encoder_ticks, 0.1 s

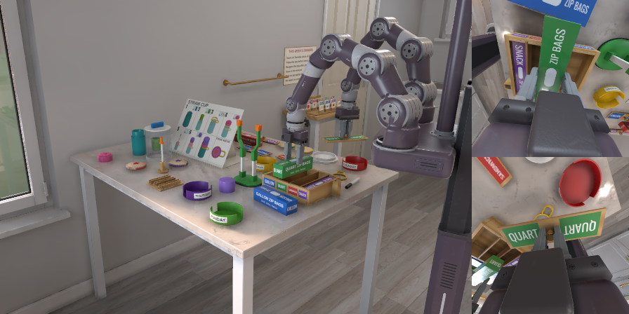R joints 21 11 40 106 1 23 22, 355 -302 1068, 1 0 -100, -70 -72 -1, 17. L joints -19 36 24 89 0 30 93, 453 50 1033, 0 0 -100, 96 -29 0, 49. Torso joints 874. Base. Camera -141 1496 1555, 49 -82 -32, -86 -51 0
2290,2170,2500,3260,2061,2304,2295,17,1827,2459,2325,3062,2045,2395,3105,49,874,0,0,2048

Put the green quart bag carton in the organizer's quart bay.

2290,2169,2500,3260,2062,2305,2293,11,1764,2497,2306,3012,2054,2424,3163,46,874,0,0,2048
